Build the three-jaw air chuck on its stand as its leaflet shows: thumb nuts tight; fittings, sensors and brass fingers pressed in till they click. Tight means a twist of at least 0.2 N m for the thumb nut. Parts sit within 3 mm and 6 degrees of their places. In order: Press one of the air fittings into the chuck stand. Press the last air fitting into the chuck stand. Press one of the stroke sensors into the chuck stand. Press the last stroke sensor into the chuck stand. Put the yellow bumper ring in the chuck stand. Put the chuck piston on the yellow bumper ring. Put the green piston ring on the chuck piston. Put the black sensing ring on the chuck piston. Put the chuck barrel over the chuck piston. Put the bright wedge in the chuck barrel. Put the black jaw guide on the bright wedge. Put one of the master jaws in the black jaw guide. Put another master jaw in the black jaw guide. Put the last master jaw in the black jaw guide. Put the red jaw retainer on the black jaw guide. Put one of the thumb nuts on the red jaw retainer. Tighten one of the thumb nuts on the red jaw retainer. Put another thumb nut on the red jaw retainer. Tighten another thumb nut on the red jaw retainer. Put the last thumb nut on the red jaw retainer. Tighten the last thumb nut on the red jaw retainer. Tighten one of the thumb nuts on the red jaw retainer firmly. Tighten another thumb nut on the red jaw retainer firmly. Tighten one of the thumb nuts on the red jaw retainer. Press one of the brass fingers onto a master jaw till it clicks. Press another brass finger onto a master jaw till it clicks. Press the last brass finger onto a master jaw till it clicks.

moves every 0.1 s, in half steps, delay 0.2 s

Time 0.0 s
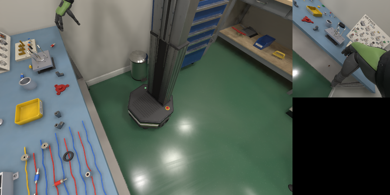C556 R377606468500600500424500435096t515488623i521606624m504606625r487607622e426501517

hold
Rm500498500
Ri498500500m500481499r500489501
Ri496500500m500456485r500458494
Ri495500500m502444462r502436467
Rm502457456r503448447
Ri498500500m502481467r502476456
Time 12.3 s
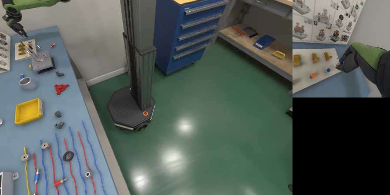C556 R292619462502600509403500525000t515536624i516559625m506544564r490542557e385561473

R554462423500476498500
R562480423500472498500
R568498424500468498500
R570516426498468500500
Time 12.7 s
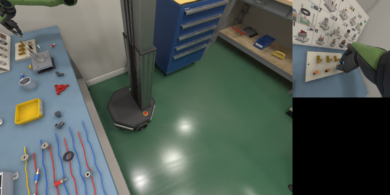C556 R302608447501599510401500510001t515536624i516559625m506545563r490543556e392565473

R567528433496470501500
R562534441496472501500
R552534449496476501500
R545530458496480501500
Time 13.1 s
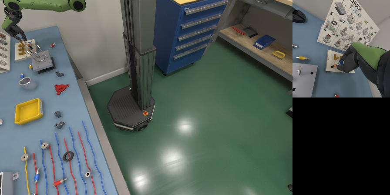C556 R316610432499600509401500488001t515536624i516559625m506545563r490543556e403571469

R538526465498484502500
R531518472498488502500
R521512481498492502500
hold
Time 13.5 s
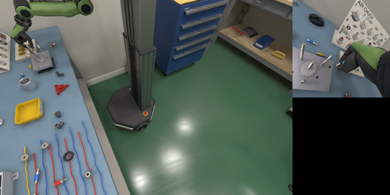C556 R326617423496600507404498471001t515536624i516559625m506545563r490543556e414574466

R503502496
hold
hold
hold
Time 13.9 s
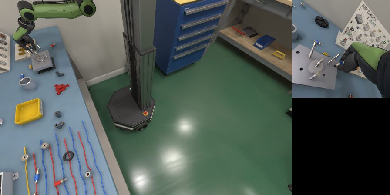C556 R328618421495600506405497469001t515536624i516559625m506545563r490543556e416575465

R502502498
R504506499498500500500
R505508497
R502508498
hold
R500504500
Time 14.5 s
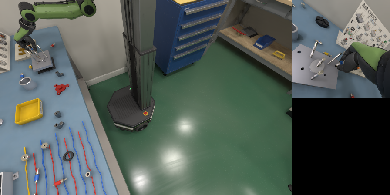C556 R329619420495600505405497469001t515536624i516559625m506545563r490543556e417575465

R500504500
R500504500
R500504500
hold
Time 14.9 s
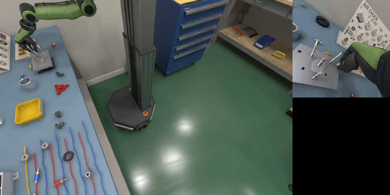C556 R329620420495600505405497469001t515536624i516559625m506545563r490543556e417575465

R500504500
R500506500
R500506500
R502508500500498500500
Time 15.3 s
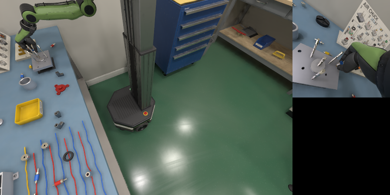C556 R329621420495600505405497469001t515536624i516559625m506545563r490543556e417575465

R502508498
R500506498
R500506500
R500506500
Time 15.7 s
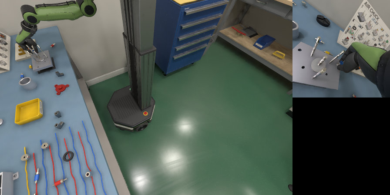C556 R329622420495600505405497468001t515537624i516559625m506545563r490543556e417575465

R502506500
R502506500
R500508500
hold
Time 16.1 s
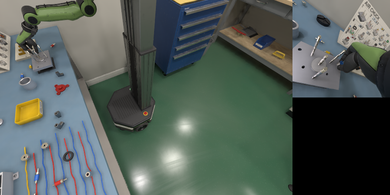C556 R329623420495600505405497468001t515537624i516559625m506545563r490543556e417575465

hold
R498500500500500500500
hold
hold
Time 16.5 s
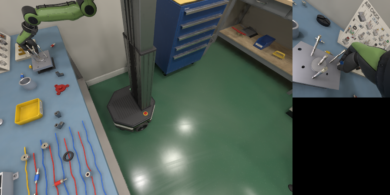C556 R329623420495600505405496468001t515537624i516559625m506545563r490543556e417575465

hold
R500500500
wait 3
Rt503513495i502486495
R500504498t501505499i501495499
R502506498500500498500t500499500i500501500
Rt500498500i500502500
Rt501497500i500503500
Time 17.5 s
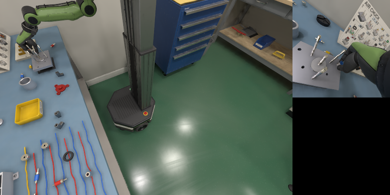C556 R329623420495600504405496468002t515536624i516559626m506545563r490543556e417575465

Rt501496500i500503500
Rt500493500i499505500m500500502r500498504
Rt501492500m500498507r500497506
Rt500492500i499501499m500499505r500497507
